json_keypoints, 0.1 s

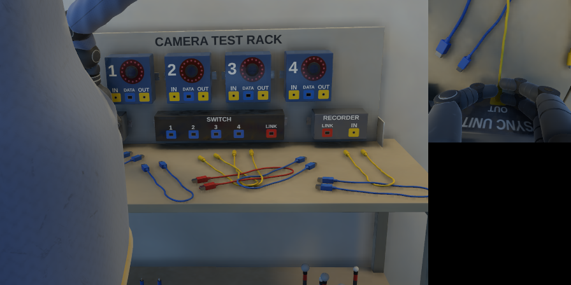R 996 -13 850, 14 -2 -99, 9 100 0, 2, tips 0 -15 159, 15 8 160, -15 12 161. Camera -501 -284 1294, 95 -5 -30, -6 -100 -3
{"arm": {"points": [979.2, -11.0, 969.1, 994.6, -24.1, 850.3, 996.6, -2.0, 850.2], "thumb": [0.0, -14.6, 159.5], "index": [15.2, 8.3, 160.1], "middle": [-15.2, 12.0, 161.2]}}

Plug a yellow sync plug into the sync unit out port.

{"arm": {"points": [978.5, -11.1, 969.0, 993.7, -23.0, 850.1, 995.5, -3.1, 850.0], "thumb": [0.0, -1.6, 150.5], "index": [15.2, 0.3, 154.1], "middle": [-15.2, 1.0, 154.3]}}
